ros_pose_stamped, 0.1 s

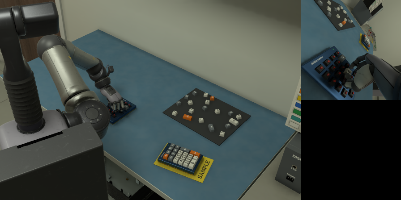R 378 -363 827, -1 0 -100, -94 -34 1, 9, tips 15 23 91, 15 52 92, 6 37 58, -9 35 51. Base. Camera -682 65 1787, 68 -38 -62, -48 -88 1
pose: {position: {x: 0.3784, y: -0.3630, z: 0.8266}, orientation: {x: 0.819, y: -0.574, z: -0.002, w: 0.003}}
gripper: {position: 0.0089}
thumb: {thumb_x: 0.0150, thumb_y: 0.0231, thumb_z: 0.0907}
index: {index_x: 0.0152, index_y: 0.0524, index_z: 0.0918}
middle: {middle_x: 0.0055, middle_y: 0.0367, middle_z: 0.0583}
ring: {ring_x: -0.0086, ring_y: 0.0347, ring_z: 0.0513}
base: {forward: 0.0000, left: 0.0000, turn_left: 0.000}

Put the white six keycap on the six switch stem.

pose: {position: {x: 0.3782, y: -0.3621, z: 0.8286}, orientation: {x: 0.819, y: -0.574, z: -0.002, w: 0.003}}
gripper: {position: 0.0103}
thumb: {thumb_x: 0.0150, thumb_y: 0.0226, thumb_z: 0.0909}
index: {index_x: 0.0152, index_y: 0.0529, index_z: 0.0919}
middle: {middle_x: 0.0055, middle_y: 0.0367, middle_z: 0.0584}
ring: {ring_x: -0.0087, ring_y: 0.0347, ring_z: 0.0511}
